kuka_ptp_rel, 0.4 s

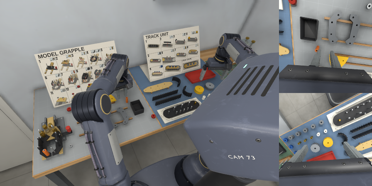R joints 0 12 -28 77 -12 83 -7, 410 -454 161, 0 0 -100, 34 94 0, 110. L joints -22 43 5 69 -22 79 36, 530 38 90, -1 0 -100, -6 100 0, 28. Torso joints 411. Base. Camera -43 204 749, 61 -29 -73, -39 -92 4

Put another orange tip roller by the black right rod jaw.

R: PTP_REL {A1 -0.03, A2 -0.07, A3 0.01, A4 0.07, A5 -0.04, A6 -0.01, A7 0.03}
L: PTP_REL {A1 -1.29, A2 5.61, A3 0.25, A4 -3.42, A5 -0.69, A6 -1.89, A7 -0.76}
